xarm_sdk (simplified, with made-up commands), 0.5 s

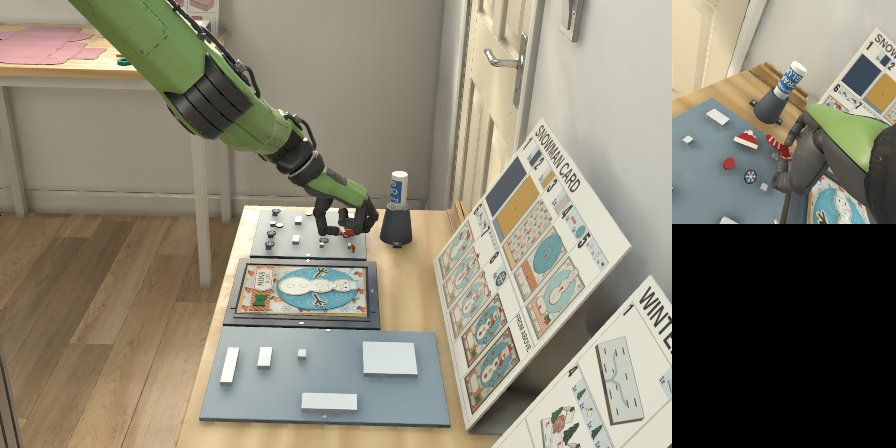R 293 -601 23, -1 -7 -100, -9 -99 7, 12, tips 17 28 106, 17 66 108, 7 44 66, -10 42 58. Base. Camera -887 -441 645, 89 -11 -45, -11 -99 2
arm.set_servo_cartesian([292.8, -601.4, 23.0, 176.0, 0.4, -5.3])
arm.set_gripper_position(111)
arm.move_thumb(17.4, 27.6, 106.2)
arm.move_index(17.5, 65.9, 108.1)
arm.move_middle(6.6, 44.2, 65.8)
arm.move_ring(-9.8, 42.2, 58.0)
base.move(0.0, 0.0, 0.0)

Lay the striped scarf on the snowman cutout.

arm.set_servo_cartesian([292.7, -601.7, 23.0, 176.0, 0.3, -5.3])
arm.set_gripper_position(0)
arm.move_thumb(17.1, 29.7, 105.1)
arm.move_index(18.3, 61.0, 106.1)
arm.move_middle(6.6, 44.3, 65.8)
arm.move_ring(-9.8, 41.4, 58.4)
base.move(-106.0, -1.5, 1.7)
